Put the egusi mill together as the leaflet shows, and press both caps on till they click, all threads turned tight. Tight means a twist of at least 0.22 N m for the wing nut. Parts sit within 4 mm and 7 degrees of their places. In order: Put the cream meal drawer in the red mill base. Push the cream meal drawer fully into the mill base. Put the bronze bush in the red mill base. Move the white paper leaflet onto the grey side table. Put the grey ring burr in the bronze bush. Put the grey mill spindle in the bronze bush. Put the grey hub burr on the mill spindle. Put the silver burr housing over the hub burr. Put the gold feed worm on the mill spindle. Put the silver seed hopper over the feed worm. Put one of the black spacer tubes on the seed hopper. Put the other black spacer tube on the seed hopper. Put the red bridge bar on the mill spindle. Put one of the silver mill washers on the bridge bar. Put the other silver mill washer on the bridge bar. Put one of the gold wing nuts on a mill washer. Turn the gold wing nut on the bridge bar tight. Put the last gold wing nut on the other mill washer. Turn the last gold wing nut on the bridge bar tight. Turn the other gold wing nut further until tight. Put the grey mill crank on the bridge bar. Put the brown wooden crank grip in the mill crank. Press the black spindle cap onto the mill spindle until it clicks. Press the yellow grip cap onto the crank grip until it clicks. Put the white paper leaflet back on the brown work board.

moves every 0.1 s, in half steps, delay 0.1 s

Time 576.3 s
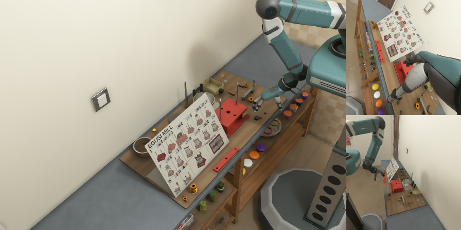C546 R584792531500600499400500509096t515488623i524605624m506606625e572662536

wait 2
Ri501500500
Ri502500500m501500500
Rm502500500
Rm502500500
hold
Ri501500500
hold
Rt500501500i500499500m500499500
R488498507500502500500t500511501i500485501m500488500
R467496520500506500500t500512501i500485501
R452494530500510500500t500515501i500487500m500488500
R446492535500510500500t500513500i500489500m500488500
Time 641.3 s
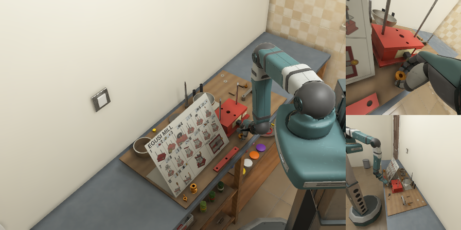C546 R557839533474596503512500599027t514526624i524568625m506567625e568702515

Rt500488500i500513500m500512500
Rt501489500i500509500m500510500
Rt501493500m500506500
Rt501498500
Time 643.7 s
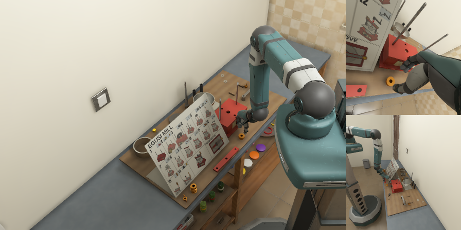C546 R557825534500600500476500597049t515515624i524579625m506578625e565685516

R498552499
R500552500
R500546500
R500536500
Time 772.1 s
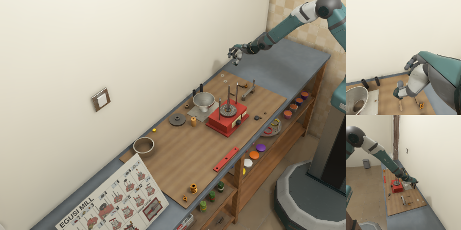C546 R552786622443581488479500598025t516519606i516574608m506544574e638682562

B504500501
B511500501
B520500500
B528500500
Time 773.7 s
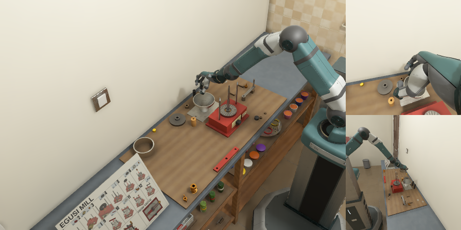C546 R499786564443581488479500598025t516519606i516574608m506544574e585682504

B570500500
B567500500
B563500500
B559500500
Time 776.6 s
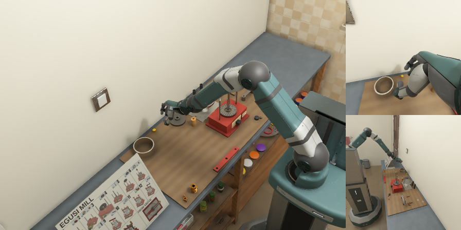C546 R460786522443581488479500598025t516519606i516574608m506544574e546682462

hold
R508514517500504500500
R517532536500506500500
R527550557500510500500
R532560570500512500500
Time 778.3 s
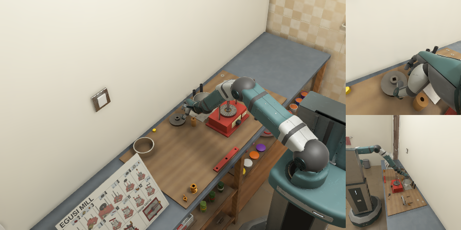C546 R482830573441581505508500600025t516519606i516574608m506544574e546724493

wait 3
R500500500
hold
hold
R499498502499496494500
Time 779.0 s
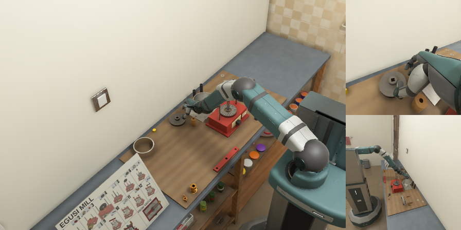C546 R482830573441581505508500600025t516519606i516574608m506544574e546724493

R496498502498494492500
R495496504498494492500
R496498502498494492500
R497498501499496494500
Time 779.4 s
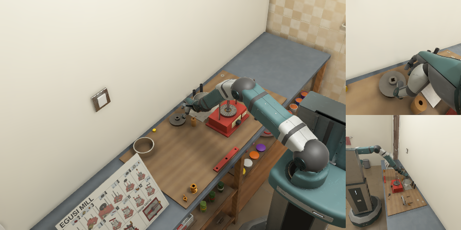C546 R481829574446584502503500600025t516519606i516574608m506544574e546724493

R498500499499498497500
hold
hold
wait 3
R490518500500498500500
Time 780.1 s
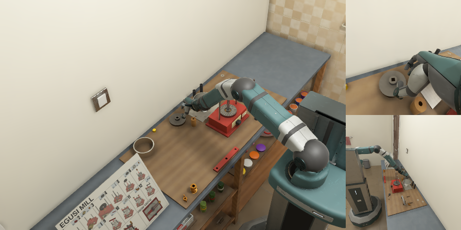C546 R481830573447585501503501600025t516519606i516574608m506544574e546724493

R480536501
R473544501502496501500
R473542501502496501500
R476538500
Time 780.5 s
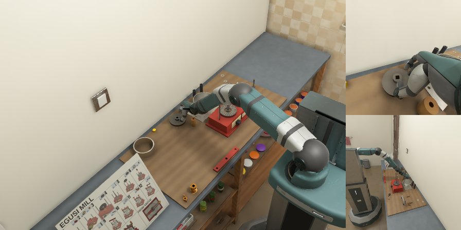C546 R476838574447585500500500600025t516519606i516574608m506544574e543734493

R480532501500498500500
R490518500
hold
R500500500
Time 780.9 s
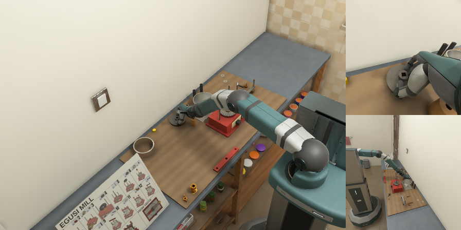C546 R474842574447585499499500600025t516519606i516574608m506544574e542739493

hold
hold
Rt501504500i501495500
hold
Ri501495500
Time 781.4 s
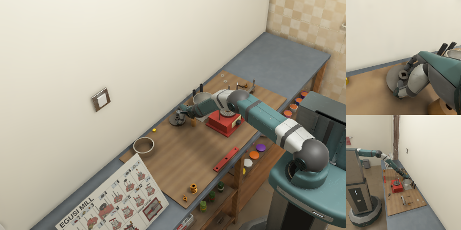C546 R474842574447585499499500600022t516521606i517572608m506544574e542739493

Ri500495500
Rt500503500i500495500
Ri500495500
Rt500503500i500495500
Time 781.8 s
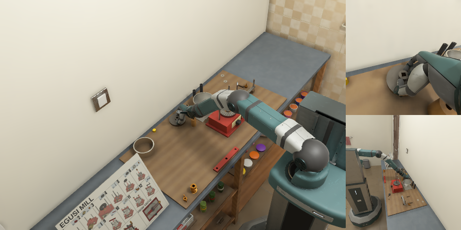C546 R474842574447585499499500600015t517525606i517566608m506544574e542739493

Rt500499500i500499500
Rt500504498i501495497m500500499
Rt501511496i502489494m500500497
Rt502515494i503486492
Ri503486493m500500497
Rt502515494i503484492m500500497
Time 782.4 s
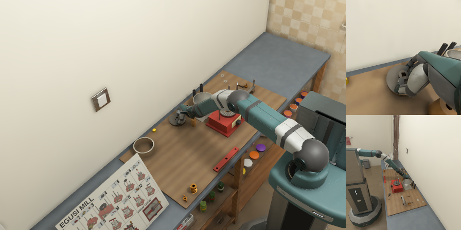C546 R474842574447585499499500600013t517527606i518565608m506544571e542739493

Rt501515494m500500497
Rm500500497
Rm499497495
Rm499496496
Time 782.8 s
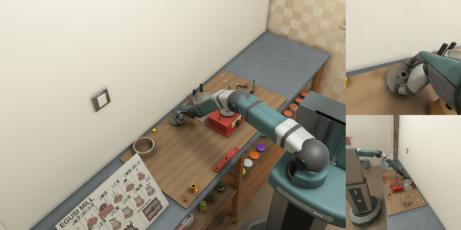C546 R473842574447585499499500600012t517527607i517565608m506543567e542739493

hold
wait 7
R500498500
R500496500
R500494500
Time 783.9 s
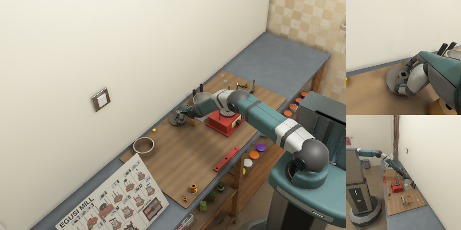C546 R474842574447585499499500600011t517527607i517565608m505540564e542739493

R500490500
R500484500
R500478500
R500474500
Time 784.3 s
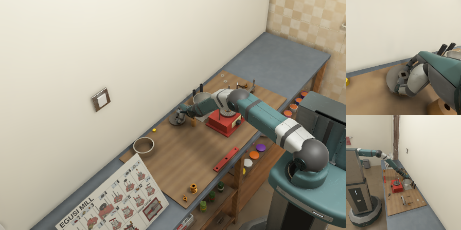C546 R474840574447585499499500600010t517527607i517565608m505540564e542737493

R500470500
R502464497
R501452491
R499436470500496500500
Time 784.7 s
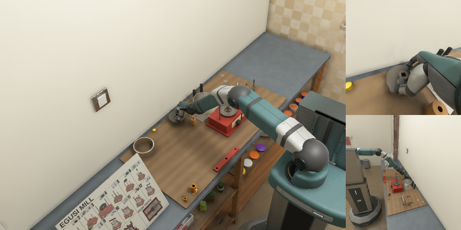C546 R474833573447585499499500600010t517527607i517565608m505540564e543730492

R496418449500494500500
R496404432500492500500
R494394423500492500500
R495390419498492499500
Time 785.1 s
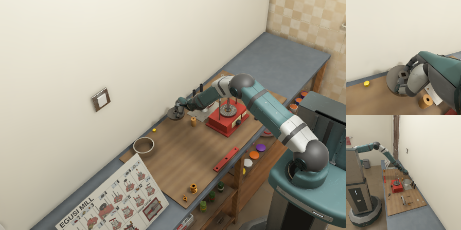C546 R473815560447585498495499600010t517527607i517565608m505540564e543709485

R493388415498490499500
R493388415500490500500
R493392418500490500500
R493400425498490499500
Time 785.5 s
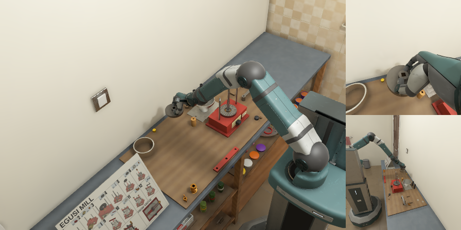C546 R472792544447585494488499599010t517527607i517565608m505540564e548688472

R493410432498490499500
R493430447
R494452462498494499500
R496474481
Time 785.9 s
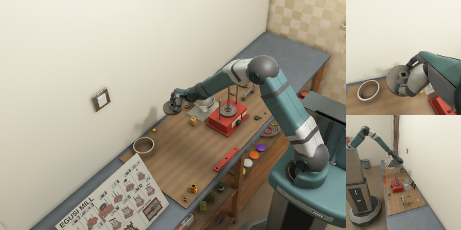C546 R471778532448585491483500599010t517527607i517565608m505540564e553677462

hold
R499496497
hold
hold
B495500500
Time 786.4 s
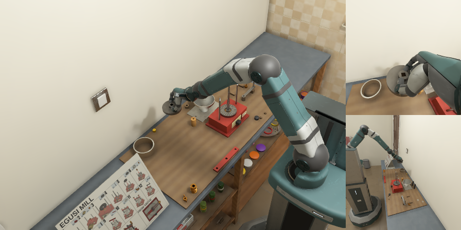C546 R471777531448585491483500598010t517527607i517565608m505540564e554676461

B486500500
B475500500
R505496503 B465500499
B456500499
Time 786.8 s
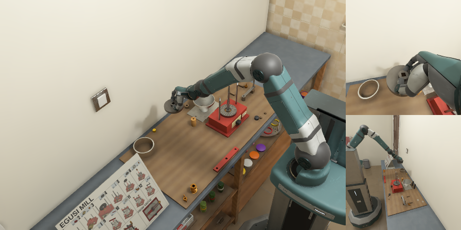C546 R477777538448585491483500598010t517527607i517565608m505540564e560676468

B448500499
B441500499
B436500499
B432500499
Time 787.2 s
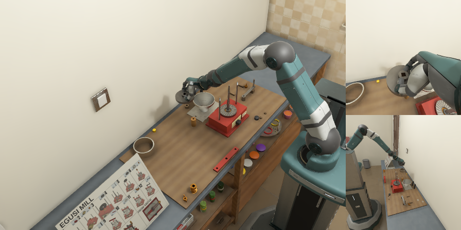C546 R491777554448585491483500599010t517527607i517565608m505540564e577676486

B431500499
B431500498
B432500498
B434500499
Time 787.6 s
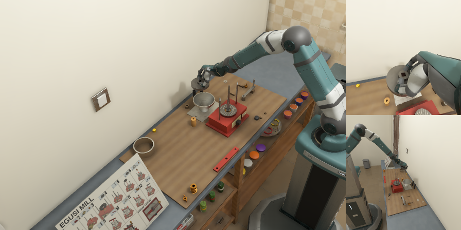C546 R512777576448585491483500599010t517527607i517565608m505540564e597676508

B439500499
B445500499
B452500499
B461500499
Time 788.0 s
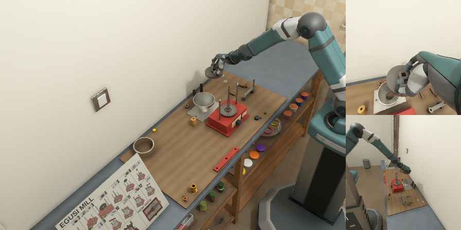C546 R531777596448585491483500599010t517527607i517565608m505540564e613676525

B471500499
B481500500
B491500500
hold
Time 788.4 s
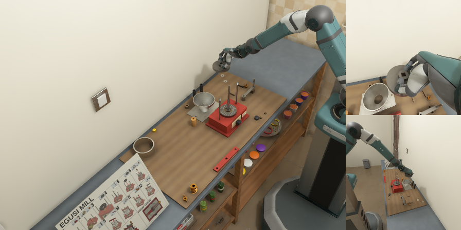C546 R537777603448585491484500599010t517527607i517565608m505540564e619676532

hold
hold
hold
E501500
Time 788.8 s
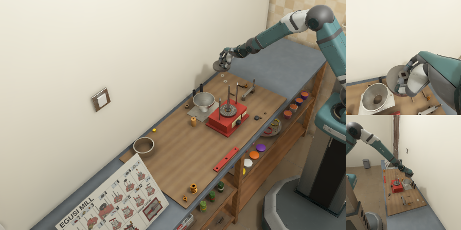C546 R537777603448585491484500599010t517527607i517565608m505540564e619676532

R501496498 E514499
E541498
E575496
E602495
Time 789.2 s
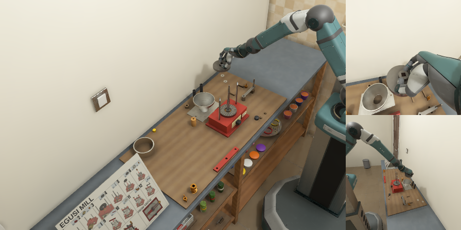C546 R537777603448585491484500599010t517527607i517565608m505540564e619676532

E613494
E604495
E576496
hold
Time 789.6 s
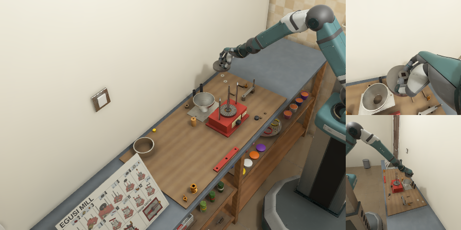C546 R537777603448585491484500599010t517527607i517565608m505540564e619676532

hold
hold
hold
hold
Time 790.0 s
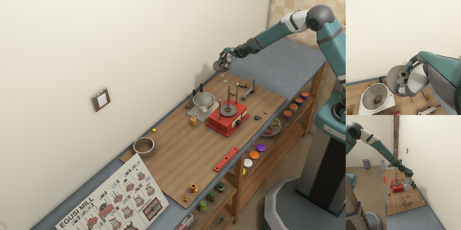C546 R537777603448585491484500599010t517527607i517565608m505540564e619676532

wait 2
R502470495
R504446482500498500500
R508444446500494500500
R514460408500490500500
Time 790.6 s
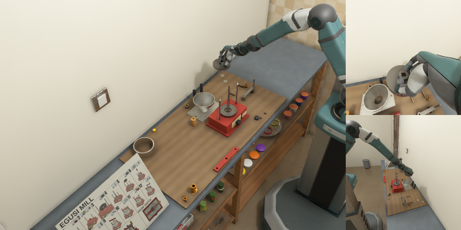C546 R537770600448585491483500598010t517527607i517565608m505540564e623672527

R516478384500486500500
R516492373500484500500
R514512385500484500500
R510526405500486500500
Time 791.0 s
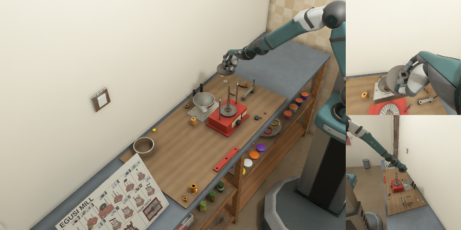C546 R541767576449585486473500596010t517527607i517565608m505540564e630665515

R504538441500490500500
R501540472
R501528491
R501508497
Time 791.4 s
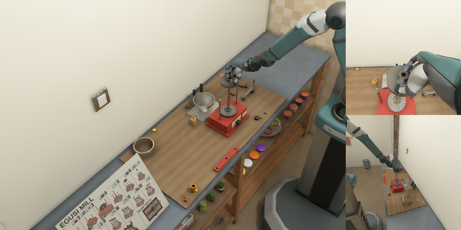C546 R542775566450585483467499595010t517527607i517565608m505540564e627666515

hold
hold
hold
hold
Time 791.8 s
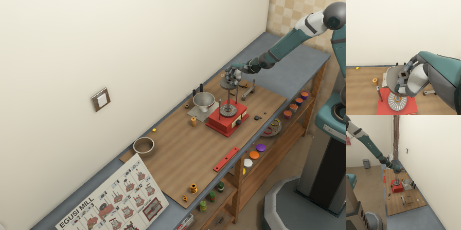C546 R542775566450585483467500595010t517527607i517565608m505540564e627666515

hold
hold
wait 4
R503512501498502501500
R500530500
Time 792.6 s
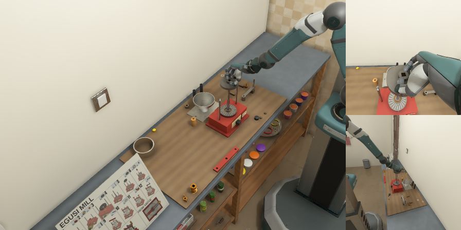C546 R542776566449585483468500595010t517527607i517565608m505540564e626666516

R500550500
R500562500
R502566499
R502564499
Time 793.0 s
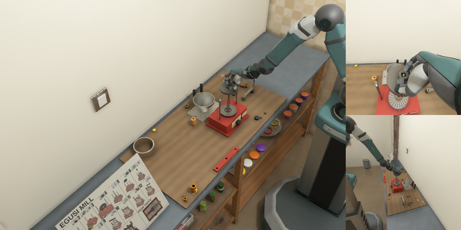C546 R542787566449584483468500595010t517527607i517565608m505540564e618672521

R503558501
R503548501
R503526501
hold
